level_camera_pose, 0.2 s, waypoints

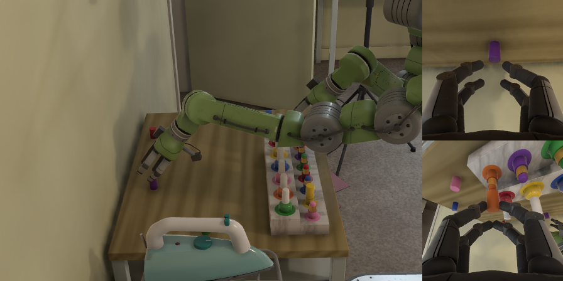R 199 826 1464, -56 77 30, -47 0 -88, 16, tips 19 -15 147, 18 17 147, -18 6 144, -18 -7 143. L -219 885 1334, -61 78 11, -18 0 -98, 29, tips 18 23 146, 18 -23 147, -18 -22 147, -18 22 147. Base. Camera 946, -3 52 86, 100 5 0
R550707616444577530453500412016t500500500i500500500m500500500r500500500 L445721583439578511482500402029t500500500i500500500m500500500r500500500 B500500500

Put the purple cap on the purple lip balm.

R550707616444577529453500412000t500509496i500487496m500497499r500503499 L445722583438578511482500402030
